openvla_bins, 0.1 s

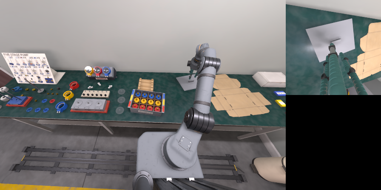R 475 -186 924, 20 43 88, 70 -69 18, 46. Base. Head 0 54. Camera 766, 0 -58 -81

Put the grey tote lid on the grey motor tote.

135 131 136 129 129 128 92 128 128 128 128 128
